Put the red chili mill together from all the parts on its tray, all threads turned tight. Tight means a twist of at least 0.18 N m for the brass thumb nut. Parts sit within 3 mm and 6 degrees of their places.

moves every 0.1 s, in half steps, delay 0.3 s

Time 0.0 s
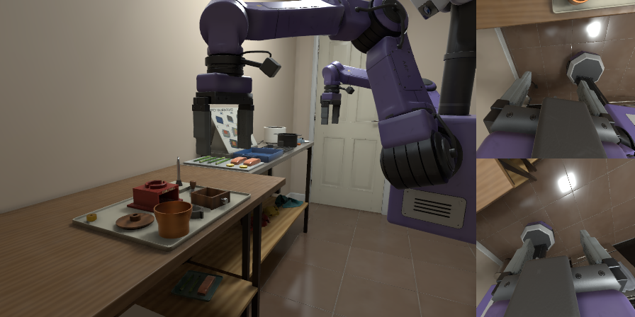C510 R605517572500600500568500574094e677483534 L497517380500600500568500574094e575455411

hold
B500500504
B500500514
B499500528
R498498498 L499500496 B499500543
R495498497 B499500555
B499500566
R496500498 L500502496 B498500573
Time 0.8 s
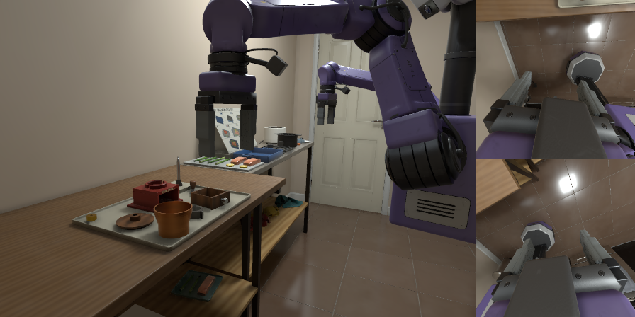C510 R595517569500600500563500578094e669483536 L500517371500600500563500578094e576455406

R498500498 B498500579
B499500581
B499500581
B499500578
B498500572
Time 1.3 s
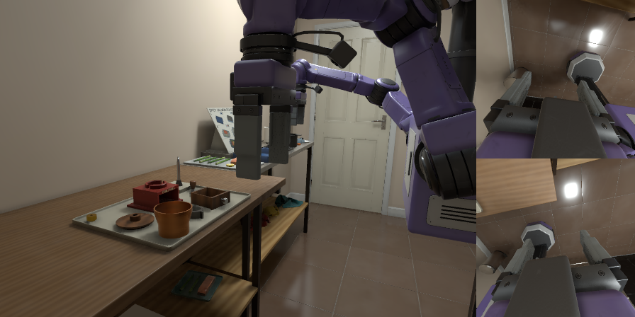C510 R562517554500600500543500590094e645483539 L514517340500600500543500590094e579455393

L502498501 B498500564
B499500553
L501498503 B499500541
R501500503 B500500527
R500502504 B500500512
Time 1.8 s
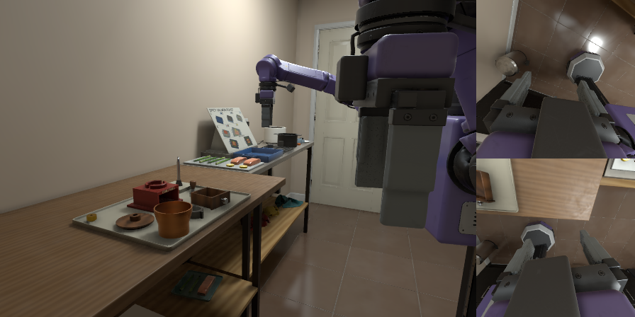C510 R530517530500600500519500598094e613483535 L538517310500600500519500598094e587455378

R504500506 L498498504 B506500500
B516500492
B529500485
B542499480
B553499474
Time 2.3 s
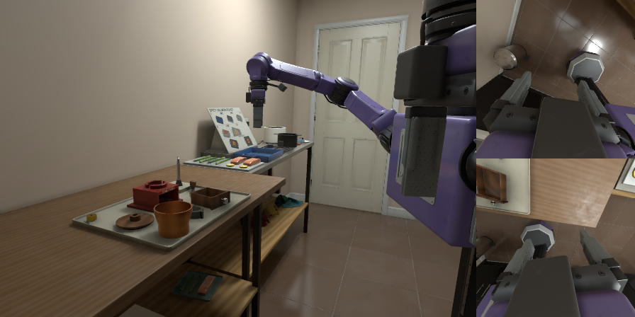C510 R522516523500600500513500599094e602483533 L544517304500600500513500599094e590455373

R495504502 L492502503 B561498472
B566498470
R501500503 B569498469
B569498470
B567498470
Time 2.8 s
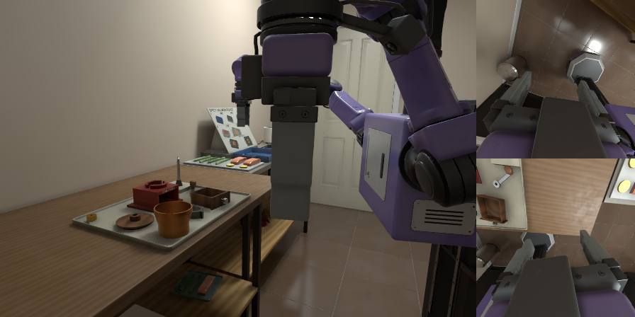C510 R507517536500600500521500598094e590483539 L511517316500600500521500598094e566455381

B561498472
B553499476
B543499481
B532499486
R503496495 L507498496 B518499491
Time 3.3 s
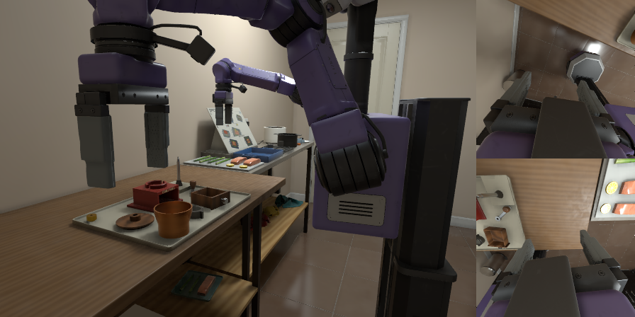C510 R487517556500600500531500595094e571483550 L468517337500600500531500595094e530455395

hold
hold
hold
hold
hold
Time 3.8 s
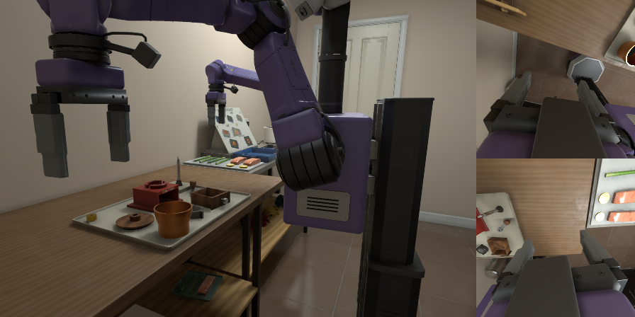C510 R482517562500600500534500594094e562483555 L455517344500600500534500594094e516455402

B500500500 E499500
E483505
E455514
E420525
E394533
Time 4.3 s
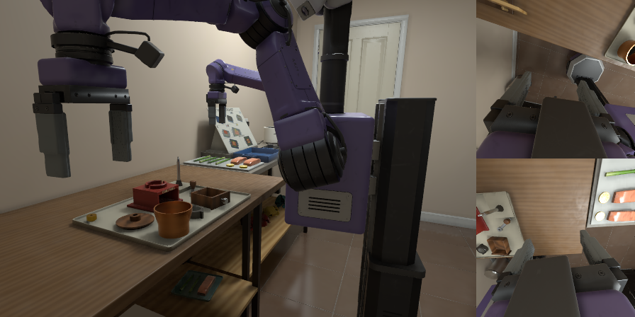C510 R482517563500600500534500594094e563483555 L455517344500600500534500594094e516455402

E386536
E400531
E433521
hold
hold
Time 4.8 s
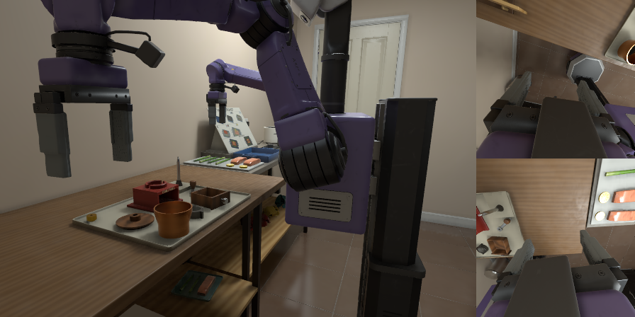C510 R482517562500600500534500594094e563483555 L455517344500600500534500594094e516455402

hold
hold
hold
hold
R498510475500480500500
R496520448500456500500
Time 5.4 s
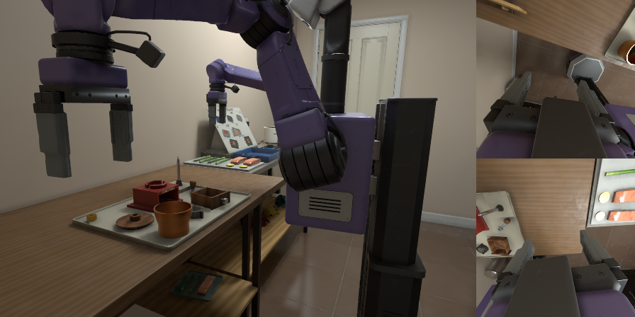C510 R482517562500600500534500594094e563483555 L455517344500600500534500594094e516455402

R492536412500426500500
R489544390500408500500
R490550375500396500500
R490554370500392500500
R489554368500390500500
R489554368497390499500
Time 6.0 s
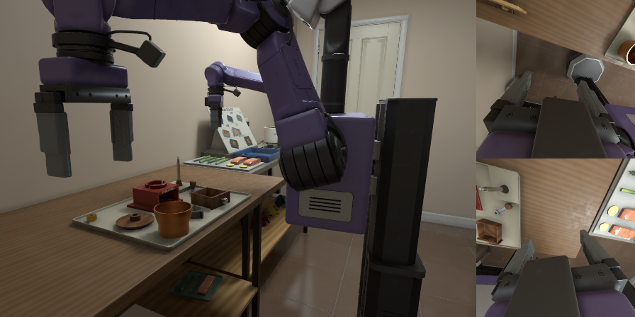C510 R481523548500600500493500600094e562485555 L455517344500600500534500594094e516455402

R489554368497390499500
R487554369497390499500
R487554369498390501500
R489554368498390501500
R489554368498390501500
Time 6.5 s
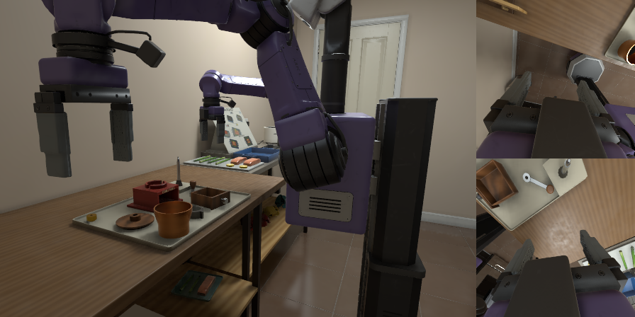C510 R479533523500600500429500570094e556485554 L455517344500600500534500594094e516455402

R489554366498390501500
R487554367498388501500
R487554367498388501500
R487554369498388501500
R489554368498390501500
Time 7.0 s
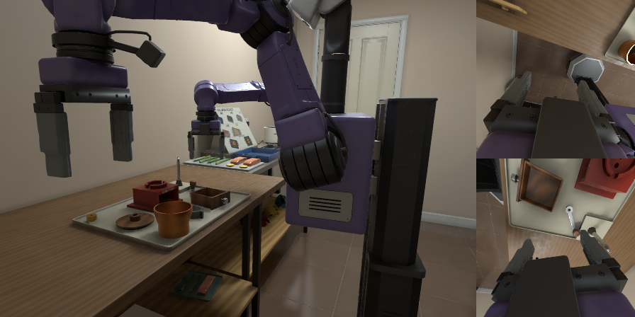C510 R476545493500600500401500489094e539485544 L455517344500600500534500594094e516455402

R489554368498390501500
R488554371498392501500
R489548383498398501500
R490544402498408501474
R494544431499438503500
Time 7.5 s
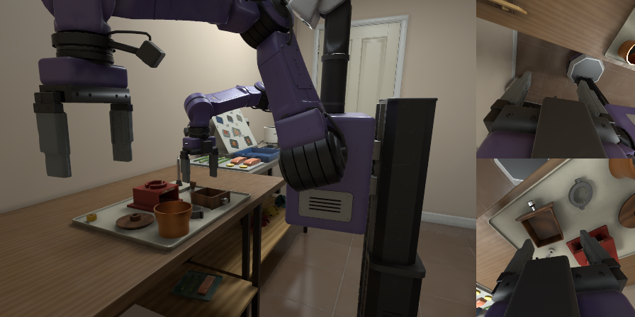C510 R474557466501600500439501421094e523489529 L455517344500600500534500594094e516455402

R495544457499468503500
R498534479
hold
R499504498500500500500
hold
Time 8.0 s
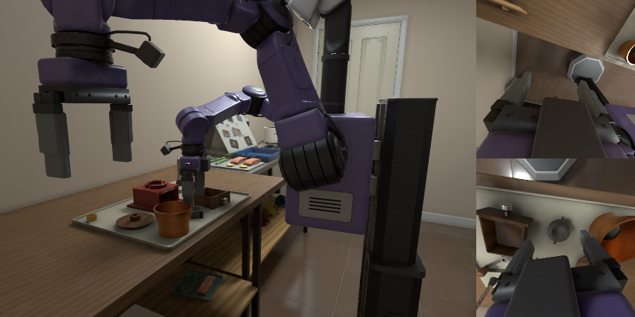C510 R472565449500600500485500401094e516493519 L455517344500600500534500594094e516455402

hold
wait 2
R502518499
R504534498500502500500
R506534498
hold
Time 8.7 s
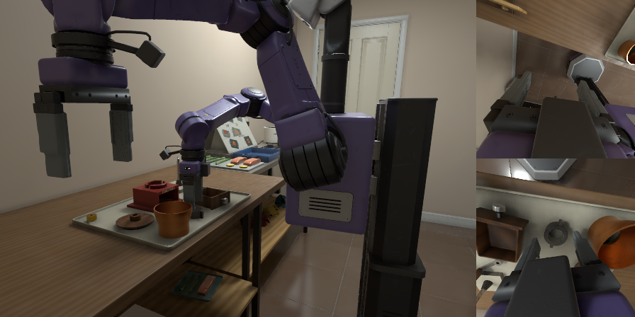C510 R472568448500600500486500401068e515494518 L455517344500600500534500594094e516455402

hold
hold
hold
R500500500500500500460
R500500500500500500460
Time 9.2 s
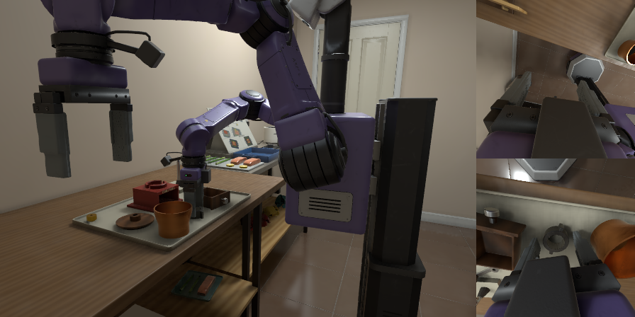C510 R473572448500600500485500401068e514496518 L455517344500600500534500594094e516455402

R500500500500500500460
R500500500500500500490
R498486501500500500490
R495462504500500500490
R487434510500492500500
R473418520500476500500
